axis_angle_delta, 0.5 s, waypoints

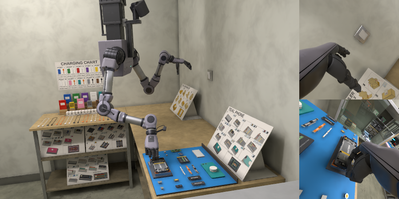R 342 -507 37, 1 -1 -100, 18 -98 1, 0, tips 15 39 107, 21 49 108, 5 43 71, -11 41 63, -27 38 57. L 481 344 444, 35 24 -91, -93 1 -35, 96, tips 15 12 123, 26 -105 124, 5 -106 125, -16 -106 122, -40 -102 103. Base. Camera 554 -1721 665, -18 96 -22, 98 17 -5

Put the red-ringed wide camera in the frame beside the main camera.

right position: 0.0 0.2 0.8; rotation: 0.20 0.11 0.97 2.8; thumb: 0.1 0.2 0.1; index: 0.0 -0.1 0.1; middle: 0.0 0.0 0.1; ring: 0.0 0.0 0.0; little: 0.0 0.0 0.0
left position: 0.0 0.1 0.0; thumb: 0.0 0.0 0.0; index: 0.0 0.0 0.0; middle: 0.0 0.0 0.0
base: 0.0 0.0 0.0
